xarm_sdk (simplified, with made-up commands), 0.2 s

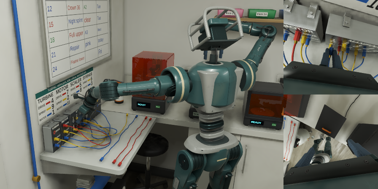R 333 -250 428, 0 0 -100, 0 -100 0, 110. L 414 606 101, 34 38 -86, 74 -67 0, 12. Base. Camera -1064 913 773, 85 -41 -33, -42 -91 2
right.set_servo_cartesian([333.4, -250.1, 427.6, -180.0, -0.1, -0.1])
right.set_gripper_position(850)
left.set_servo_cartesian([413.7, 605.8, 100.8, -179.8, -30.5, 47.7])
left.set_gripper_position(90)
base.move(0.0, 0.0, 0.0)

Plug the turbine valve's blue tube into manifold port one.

right.set_servo_cartesian([333.7, -249.8, 427.5, -180.0, 0.0, -0.1])
left.set_servo_cartesian([421.4, 613.8, 100.1, -180.2, -30.3, 47.9])
left.set_gripper_position(0)
